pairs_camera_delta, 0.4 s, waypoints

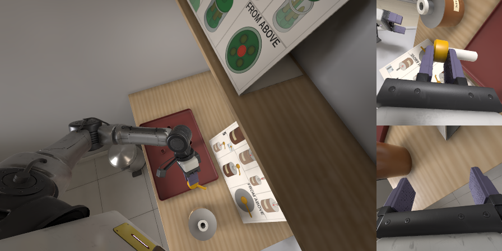R 269 507 638, -27 -30 91, 89 28 36, 94. L 13 197 626, 23 89 39, -41 -27 87, 21. Base. Head 33 69. Camera 892, 0 -36 -93

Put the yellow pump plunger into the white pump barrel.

R: position x=+0 y=-1 z=+0 rotation rx=+0.4 ry=+0.1 rz=-0.3 | L: position x=+19 y=+45 z=-28 rotation rx=-16.9 ry=+8.9 rz=+18.8 grip=-21 | base forward=+0 left=+0 turn_left=+0.0 | head pan=-0.6 tilt=-0.1
